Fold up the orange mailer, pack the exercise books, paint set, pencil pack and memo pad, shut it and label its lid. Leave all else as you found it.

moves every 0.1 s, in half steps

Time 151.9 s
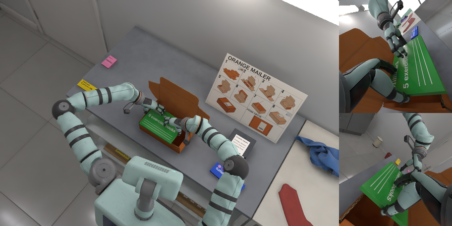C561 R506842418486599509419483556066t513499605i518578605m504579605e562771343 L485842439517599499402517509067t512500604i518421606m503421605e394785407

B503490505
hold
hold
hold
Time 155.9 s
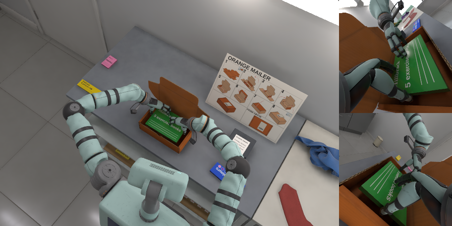C561 R511850424486598510419482555072t513499606i518584605m504584605e564780347 L489849445517598499402517507073t516502605i518417605m503416605e400792411

R492444490t500506500 L496446488t502494500
Rt500505500 L501478496t501495500
L504494498t501496500
Rt500504501 Lt500496501
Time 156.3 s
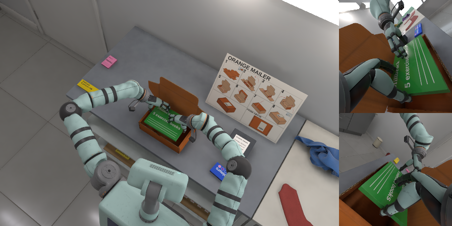C561 R511843423485598510419482555073t513498605i518584605m504584605e564776345 L489843444517598499402517507073t515502605i518416605m503416605e399790409

Rt500503501 Lt500497501
hold
R499494497t501503500 Lt500497500
R501498503t501502500 L506498499t500498500
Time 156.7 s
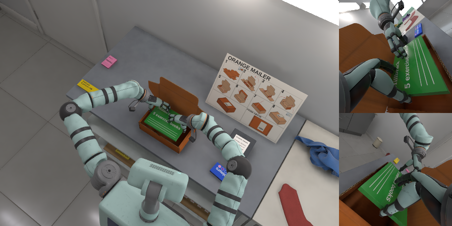C561 R511843423485598510419482555074t513498605i518584605m504584605e564776345 L489843444518598499402518507074t514502605i518416605m503416605e398790409

R500504507 L510504499e516498508
R499524504 L509524501t501498500e514508512
R500542500t500503501 L504540501e514520512
R500548500 L502548497e513522509
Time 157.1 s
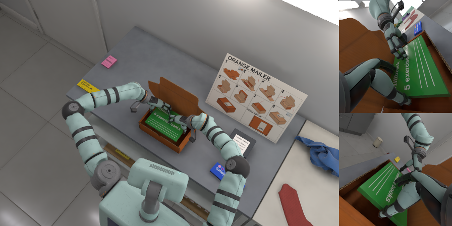C561 R511849424485598510419482555076t513495604i518584605m504584605e563780347 L490849445518598498402518507076t512505604i518416605m503416605e401791411

R499550497t499504501 L502552497
R499550497 L502550497
R499548497 L501548496t503495501
R501532498 L502532497
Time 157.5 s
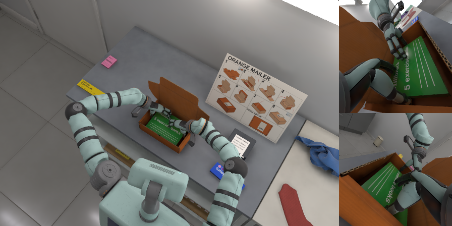C561 R511861425485598510419482555077t513494604i518584605m504584605e563789349 L490861445518598498402518507076t512505604i518416605m503416605e402796413

R503518499 L506518499t503494502
R503512499t500505501 L504512501
R501510498 L503510499t503493502
L502504497
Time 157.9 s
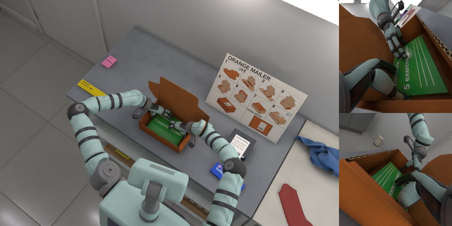C561 R511865425485598510419482555077t513494604i518584605m504584605e563792350 L491864446518598499402518507076t513505605i518416605m503416605e403799413

R499502497
R500502500500500500500 Lt503494501
Rt501505501 L502502497
Rt500506501
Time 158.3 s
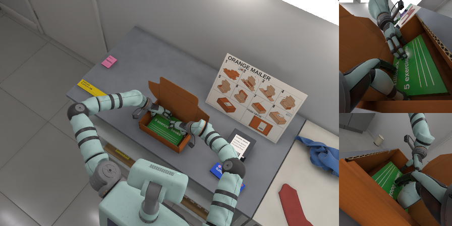C561 R511865425486599509419483556077t513494604i518584605m504584605e563792350 L491864446517599499402517507075t512504605i518416605m503416605e404799414

Rt500506501
R502502497 L501502498t503495501
R503500495500500500500 L498500499
R503498495498500496500 L498500499499500504500
R503496495494500491500 L497498501501500510500
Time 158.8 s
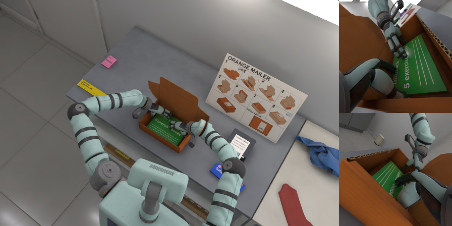C561 R512865425488599508418485556074t513497605i518584605m504584605e562791350 L490865446515599498401515507074t514503605i518416605m503416605e404798414

R502492497492500490500 L498494499501500513500t502497500
R501492496492500487500t500501500 L498492499502500516500t501499500
R501492496492500487500m500498501 L500492500502500516500
R501484496493500488500t500499500m500497501 L501486498502498516500t500501500m500503501
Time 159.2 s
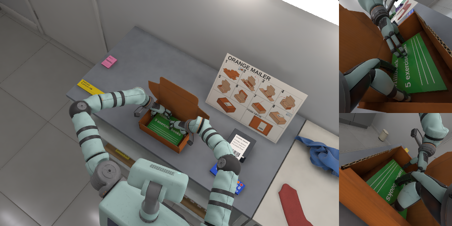C561 R513864424496600502418496556073t513499605i518584605m503586605e556787351 L490864446505600499400505508073t515501605i518416605m504414605e406796415

R496454495t500497500 L499456494500498507500t499503500e504470498
R493420493502500501500t500496499m500499500 L498420489499500497500t498504499
R490406486504500508500 L495404482500500493500
R488410485506500509500 L495410479501500491500m500499499
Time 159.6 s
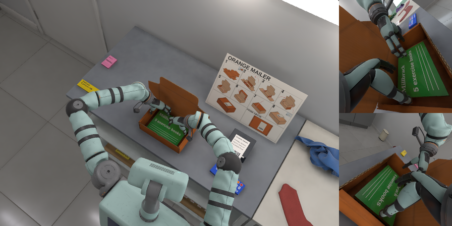C561 R511850423496600502418496556075t513496605i518584605m504583605e556776348 L489849445505600500400505507075t513504605i518416605m504417606e403788412

R494446491t500499500 L497446486499500494500
R499482497 Lm500499500
hold
hold
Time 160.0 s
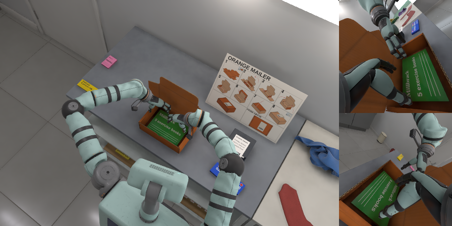C561 R510843423495600504418493556076t513495604i518584605m504583605e557772347 L489843443507600499400507507076t513505604i518416605m504416605e402787410

hold
hold
R500496493 L501494496
R501496491 L502494494
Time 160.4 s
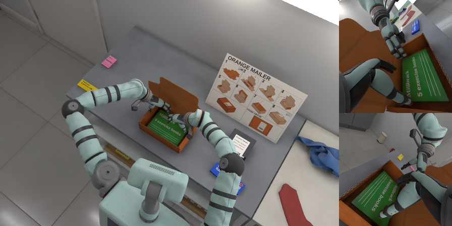C561 R510843422494600504418493556076t513495605i518584605m504583605e557772346 L489843443507600499400507507076t513505604i518416605m504416605e401787410

hold
R501496496
hold
hold
R529484464504504512500t500504500i499496500m500496500 Lt500503500i500497500m500497500
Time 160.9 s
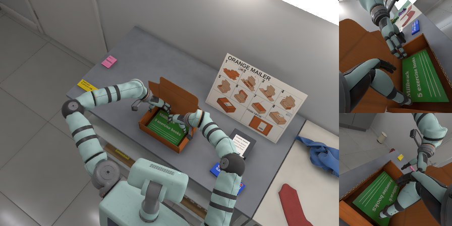C561 R510843422494600504418493556076t513495605i518584605m504583605e557771346 L489843443507600499400507507076t513505604i518416605m504416605e401787410

R560472429507510522500t500509500i499490500m500491500 L504496493
R571468415508512524500t500511500i500488500m500488500 L531492468498492499500
R571468415506510523500t500511500i500488500m500488500 L554490442496482499500
R568470418506510523500t500511500i500488500m500488500 L559490434494478501500
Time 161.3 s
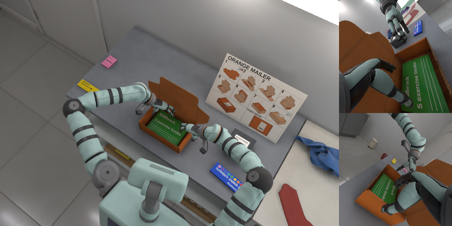C561 R524836406478597511425476562053t513506605i518572605m504572605e581767329 L495842437507600498400507500081t513508604i518413605m504413606e403786411

R566470419506512523500t500511500i500489500m500489500 L559490434494478498500e531482511
R570472422507512526500t500509500i500495500m500495500 L561490435494480498500e539480514
R573474421508512527500t500503500i500496500m500496500 L561488435494480498500e548480515
R575478420507512529500t500503500 L562490433494478498500
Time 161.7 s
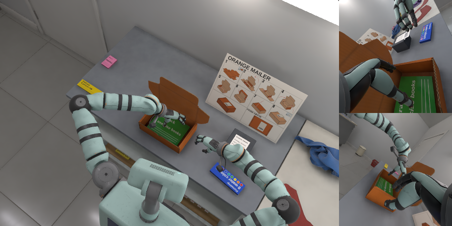C561 R539831389462590520438459566034t513516605i518562605m504562605e600774305 L509840422509599494402508483081t513508604i518413605m504413605e411781414

R575480420509512530500t500504499i500495499m500497499 L560490432494478498500
R575482425510514531500t500502500i500499500m500499500 L559490434493478500500
R574484429509514533500 L559494434493478500500
R573486431509514533500m500501500 L561498435494478498500
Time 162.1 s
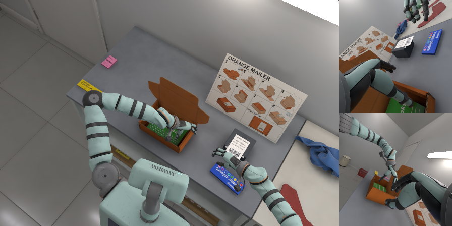C561 R555826373445577532457441569029t513518605i518560605m504560605e609786278 L523839408510599491406506467081t513508604i518413605m504413605e426777417

R570486432509514533500i500501500 L561500435492478497500
R569488433510514531500 L558502435492478497500
R571488434510514531500 L558506435494478498500
R571486434509514533500 L558508435494478498500
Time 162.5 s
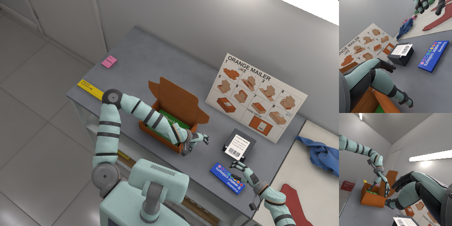C561 R570823359433560544480429567030t513518605i518560605m504561605e606789258 L537841393512599488413505451081t513508604i518413605m504413605e446777418

R569486433509514533500 L558510435494478498500e600498481
R569488433510514531500 L559512438494480498500e597498474
R569488433510516531500 L559514441494480498500
R568488435510516531500 L561518445494480498500
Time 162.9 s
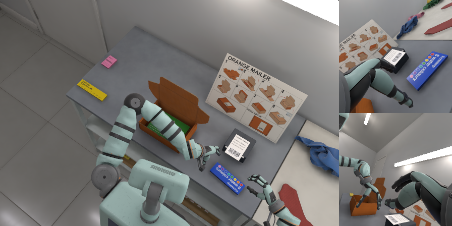C561 R586820345427539556506422562030t513518605i518561605m504561605e601786247 L551844379514598485422502438081t513508604i518413605m504413605e468776412

R563488439512514529500 L563524449495480497500
R537492462507508519500 L565528454495480497500
R511496488 L561526459494482498500
L536516476
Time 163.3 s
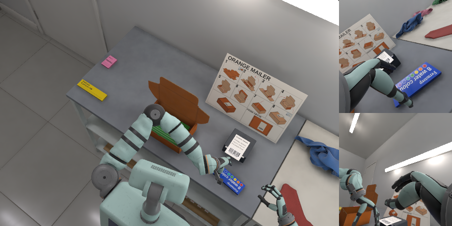C561 R595819336426526562521421558030t513518605i518561605m504561605e599785244 L566850369517597483432500427081t513508604i518413605m504413605e486781402

hold
hold
hold
hold
